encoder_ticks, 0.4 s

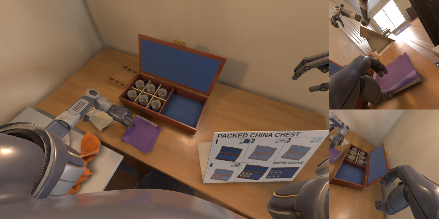R joints 62 66 -20 86 93 -115 -38, 428 -360 1198, 15 21 -97, 55 79 26, 42, tips 15 18 125, 24 75 125, 6 75 125, -10 40 66, -21 39 60. L joints 71 50 -94 59 115 -96 -118, 357 249 826, -12 -44 -89, 23 86 -46, 42, tips 15 -19 124, 24 -75 125, 6 -76 125, -10 -40 67, -21 -39 59. Torso joints 631. Base. Head 9 59. Camera 100 10 1477, 51 8 -86, 16 -99 0
2755,2799,1818,3029,3107,738,1620,42,15,18,125,24,75,125,6,75,125,-10,40,66,-21,39,60,2851,2617,982,2720,3354,955,707,42,15,-19,124,24,-75,125,6,-76,125,-10,-40,67,-21,-39,59,631,0,0,2048,2150,2716

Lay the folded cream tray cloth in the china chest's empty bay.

2755,2799,1818,3029,3107,738,1620,42,15,19,125,24,75,125,6,75,125,-10,40,66,-21,39,60,2880,2656,999,2787,3345,944,761,54,15,-13,124,24,-81,125,6,-81,125,-10,-40,66,-21,-39,59,631,0,0,2048,2150,2716
